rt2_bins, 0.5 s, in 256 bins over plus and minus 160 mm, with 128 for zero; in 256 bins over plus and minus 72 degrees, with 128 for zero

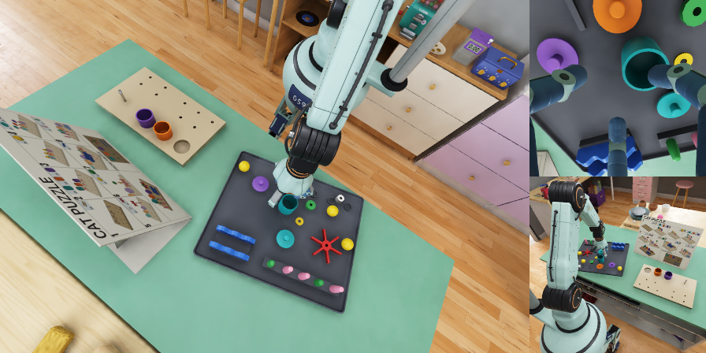R 427 134 93, 1 0 -100, 58 82 0, 59, tips 0 -38 147, 33 19 147, -32 18 147. Base. Camera 697 154 688, -41 -13 -90, -57 81 14

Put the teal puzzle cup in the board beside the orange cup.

0 126 149 118 128 128 128 148 128 128 128 128 128 128 128 128 128 128 128 128
